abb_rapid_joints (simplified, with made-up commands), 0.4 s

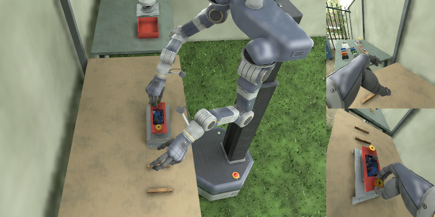R joints 35 43 -86 105 33 -67 18, 432 11 112, 2 0 -100, 70 72 1, 22, tips 16 28 124, 24 65 125, 6 64 125, -10 43 56, -22 41 51. L joints 31 1 -5 118 -2 -51 51, 500 381 222, 74 -12 -66, -39 -88 -27, 85, tips 15 4 125, 24 -97 125, 6 -97 125, -10 -40 66, -21 -39 59. Torso joints 684. Base. Camera 572 899 1154, -12 -62 -77, -98 20 -1
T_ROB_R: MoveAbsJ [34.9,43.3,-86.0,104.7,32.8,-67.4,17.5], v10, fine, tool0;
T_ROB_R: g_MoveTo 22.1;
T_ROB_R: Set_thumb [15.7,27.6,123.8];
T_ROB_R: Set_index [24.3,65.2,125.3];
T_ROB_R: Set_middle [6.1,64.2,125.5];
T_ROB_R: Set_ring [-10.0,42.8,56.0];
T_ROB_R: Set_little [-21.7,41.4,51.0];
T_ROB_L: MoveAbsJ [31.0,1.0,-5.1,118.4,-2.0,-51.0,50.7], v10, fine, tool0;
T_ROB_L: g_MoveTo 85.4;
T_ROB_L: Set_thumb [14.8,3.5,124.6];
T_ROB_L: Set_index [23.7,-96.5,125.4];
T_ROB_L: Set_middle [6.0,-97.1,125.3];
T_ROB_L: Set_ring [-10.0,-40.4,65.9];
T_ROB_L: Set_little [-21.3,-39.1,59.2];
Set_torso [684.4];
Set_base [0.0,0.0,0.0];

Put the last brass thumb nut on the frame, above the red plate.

T_ROB_R: MoveAbsJ [30.8,37.9,-84.2,106.1,18.0,-75.0,33.8], v60, fine, tool0;
T_ROB_R: g_MoveTo 6.4;
T_ROB_R: Set_thumb [16.2,39.6,120.8];
T_ROB_R: Set_index [23.4,58.3,123.4];
T_ROB_R: Set_middle [6.1,58.1,122.4];
T_ROB_R: Set_ring [-10.2,43.1,55.8];
T_ROB_R: Set_little [-21.0,40.6,51.7];
T_ROB_L: Set_index [23.8,-96.0,125.2];
T_ROB_L: Set_middle [5.9,-96.8,125.3];
T_ROB_L: Set_ring [-10.1,-40.4,65.4];
T_ROB_L: Set_little [-21.1,-39.0,59.2];
Set_base [0.1,0.0,0.0];
